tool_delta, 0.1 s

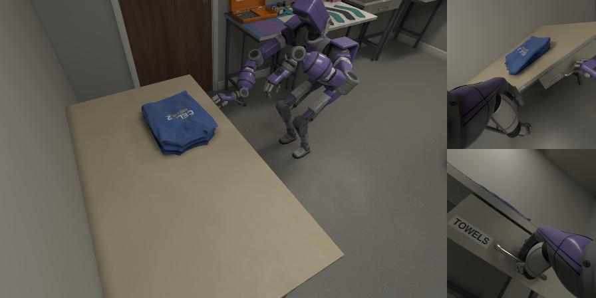R -45 1006 1299, -72 57 -39, -51 -82 -27, 7, tips 15 38 123, 21 59 124, 5 60 124, -12 60 122. L 263 764 1127, 0 100 -1, 88 0 48, 41, tips 15 -19 124, 21 -74 125, 4 -75 125, -13 -75 122. Base. Camera 1697, 1 73 69, 100 -2 0

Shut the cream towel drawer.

R500503504500500500493t503522490i499487495m500495498r500497499 L500500500500500500501t500500500m500500500r500500500 B500500500
